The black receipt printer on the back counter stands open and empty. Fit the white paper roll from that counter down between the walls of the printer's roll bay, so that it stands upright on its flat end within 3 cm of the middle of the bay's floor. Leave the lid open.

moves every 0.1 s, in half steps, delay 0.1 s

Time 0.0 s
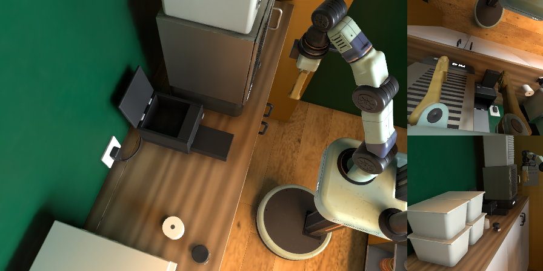C566 R558679371500600500468500405100e589649342

hold
R493502491502496502500
R480506478506490504500
R465512463507484509500
R454516450509480513500
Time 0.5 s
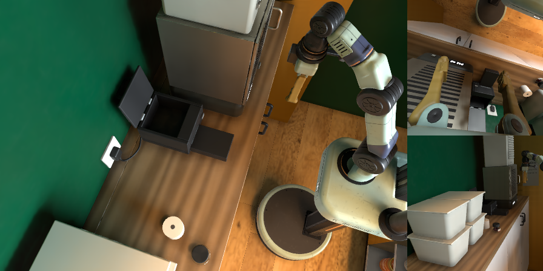C566 R555680368498600503473502404100e590647339

R445518439509476517500
R439522435508474521500
R435524431508474523500
R434524427506474525500
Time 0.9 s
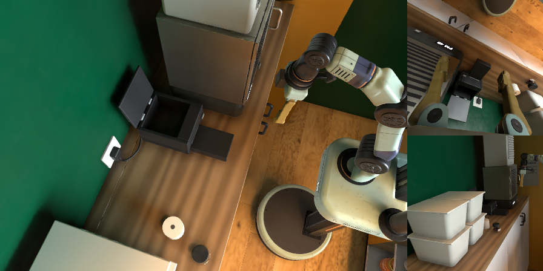C566 R543685355485598508490507401100e595644330

R432526424504474524500
R432528424502474524500
R432528424500476526500
R432528424498478526500
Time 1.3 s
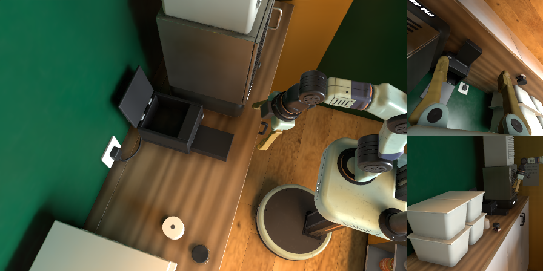C566 R529691339467594507507510401100e598643326

R432530422496482526500
R432532422496484528500
R432532424494484528500
R432532424492484525500
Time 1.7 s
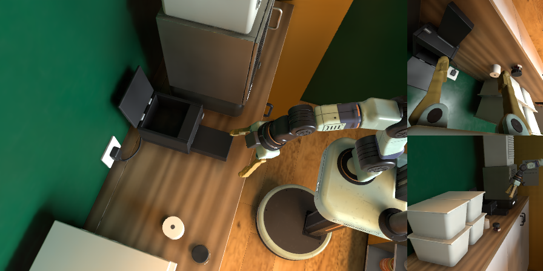C566 R514698322450586501518511402100e596643324

R434534427490488525500
R434536427490490525500
R431538428488490525500
R431540428486492525500
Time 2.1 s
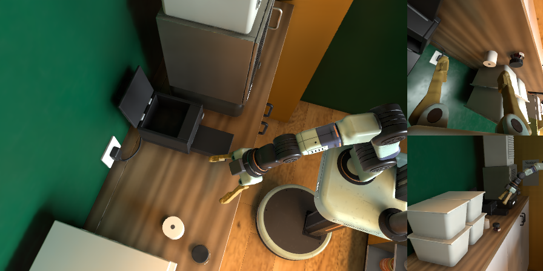C566 R500706306436576491525509404100e588646321

R431542430486494523500
R431544432486494523500
R437542439486494523500
R442538445488496519500
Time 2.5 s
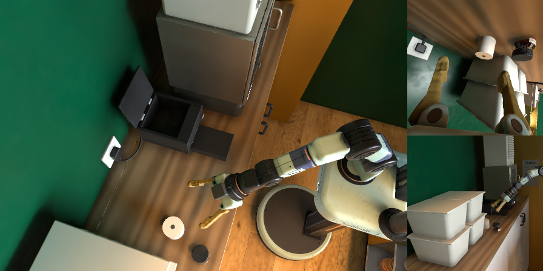C566 R486715292425564481528504404100e575653315

R453532458489498515500
R466524469491500511500
R481514482495500508500
hold
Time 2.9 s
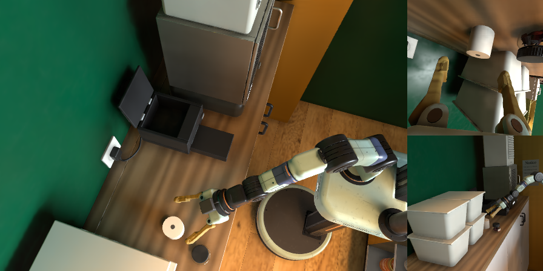C566 R477721284420555476529500404100e567662311

hold
hold
hold
R486516497
R473532492
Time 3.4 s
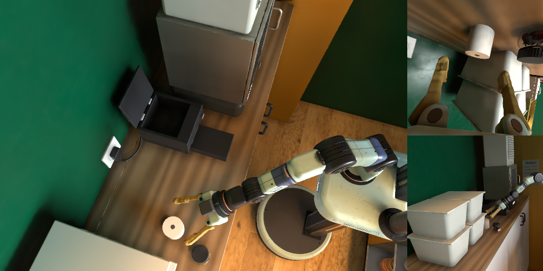C566 R477721283419554476529500404100e566663311

R467542489
R469542490
R475532492
R482522495
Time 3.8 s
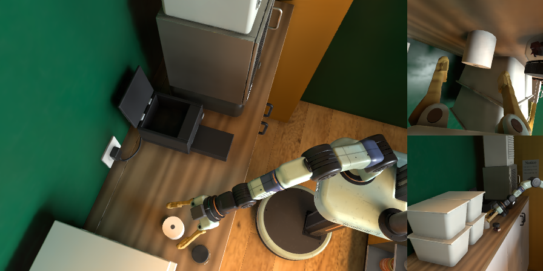C566 R470729281419554476529500404100e561673309

hold
hold
hold
R500500500500500500460
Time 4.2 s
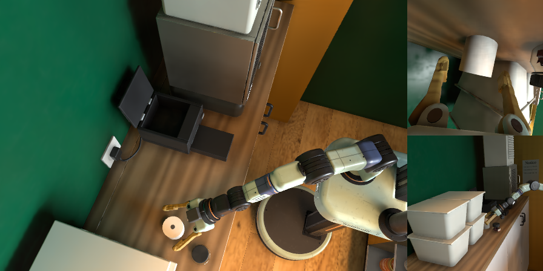C566 R468732280419554476529500404100e559677308

R500500500500500500460
R500500500500500500460
hold
R500500500500500500460
R500500502500500500480
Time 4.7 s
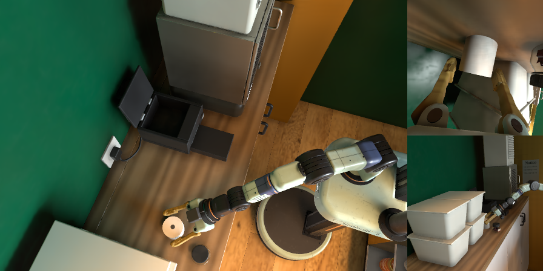C566 R468732280419554476529500404061e559677308

hold
hold
R500500500500500500493
hold
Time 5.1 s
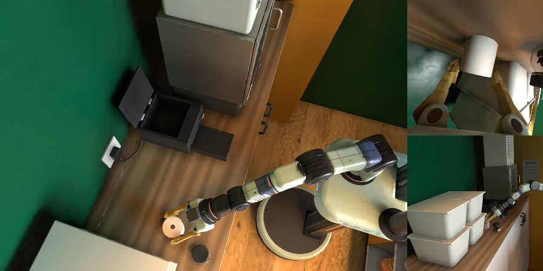C566 R468732280419554476529500404058e559677308

hold
R500478502
R500456506
R500436520500504500500
R499422536500506502500
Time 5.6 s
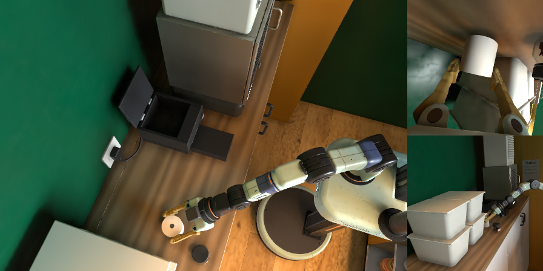C566 R468728281420554476529500404058e560675309

R499420558500512502500
R498428578500516500500
R497442594500520500500
R496454604500522500500
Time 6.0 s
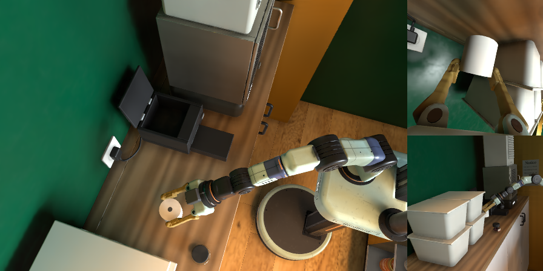C566 R468712292418554481522500402058e564665314

R497466610500524500500
R497476614500524500500
R497482616500526500500
R497488616502526500500
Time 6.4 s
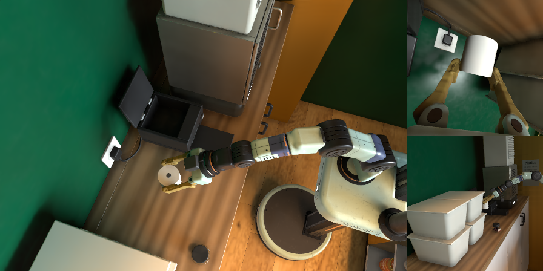C566 R467704314416554495506500400058e566661321

R497492616502526500500
R497496616500526500500
R497500616500526500500
R493502616502526502500
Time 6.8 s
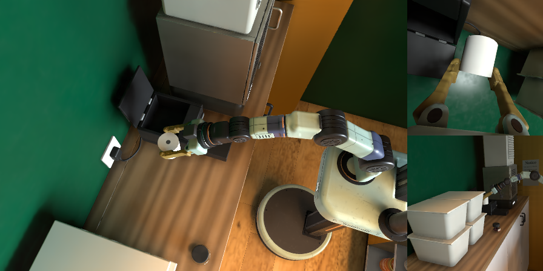C566 R466702338417554510488500401058e565662328

R492504606502526502500
R493506590500522500500
R493504568500516500500
R492504548502512500500
